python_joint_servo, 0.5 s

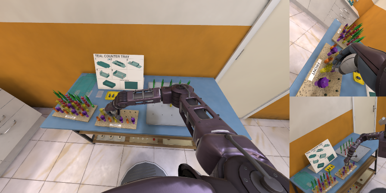R joints 70 17 -95 94 57 -45 21, 457 118 111, 1 1 -100, 43 90 2, 0, tips 12 32 104, 19 42 103, 5 44 103, -9 34 55, -18 33 50. Torso joints 730. Base. Head -12 50. Camera 123 -18 647, 63 -13 -76, -20 -98 0
arm.servo_j([1.224, 0.292, -1.653, 1.641, 0.998, -0.788, 0.365])
arm.gripper.move(0.000)
arm.move_thumb(0.012, 0.032, 0.104)
arm.move_index(0.019, 0.042, 0.103)
arm.move_middle(0.005, 0.044, 0.103)
arm.move_ring(-0.009, 0.034, 0.055)
arm.move_little(-0.018, 0.033, 0.050)
torso.move(0.730)
base.move(0.000, 0.000, 0.000)
head.move(-0.203, 0.872)

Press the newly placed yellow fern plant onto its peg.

arm.servo_j([1.239, 0.300, -1.648, 1.664, 1.013, -0.817, 0.372])
arm.gripper.move(0.023)
arm.move_thumb(0.013, 0.018, 0.104)
arm.move_index(0.021, 0.068, 0.107)
arm.move_middle(0.006, 0.065, 0.107)
arm.move_ring(-0.008, 0.034, 0.055)
arm.move_little(-0.018, 0.033, 0.049)
torso.move(0.729)
